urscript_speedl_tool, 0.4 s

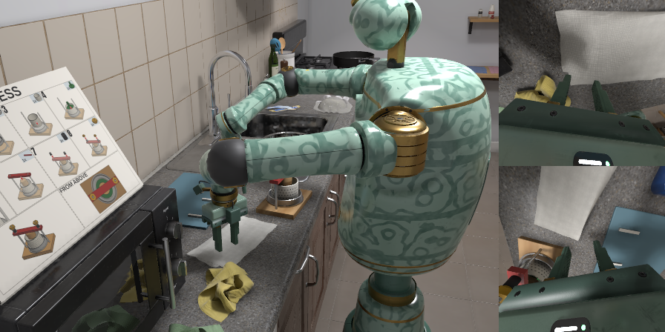R -65 621 1287, 0 100 0, -100 0 -9, 43. L -84 669 1073, -1 100 0, 77 1 64, 41. Base. Camera 726, -1 39 92, 100 4 0

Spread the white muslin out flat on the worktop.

speedl(in_tool([0.006, 0.002, -0.012, 0.00, 0.00, -0.28]), a=5) # right
rq_move(156) # right
speedl(in_tool([-0.031, 0.016, 0.018, 0.00, 0.00, -0.53]), a=5) # left
rq_move(161) # left
set_base([0.000, 0.000, 0.000])
